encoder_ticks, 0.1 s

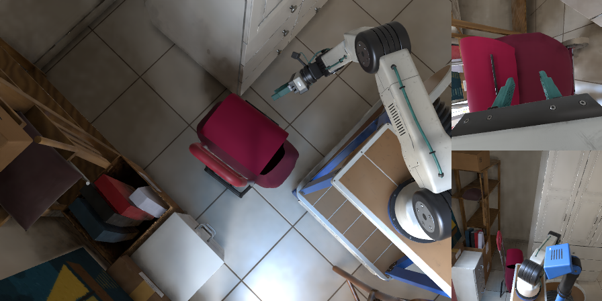R joints 116 84 86 -102 -61 -101, 175 -586 492, 81 -30 -50, -57 -20 -80, 52. Camera 639 -394 2151, -11 -11 -99, -70 71 0
3370,3009,3023,891,1349,897,52

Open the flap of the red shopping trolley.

3373,3016,3018,889,1347,881,52
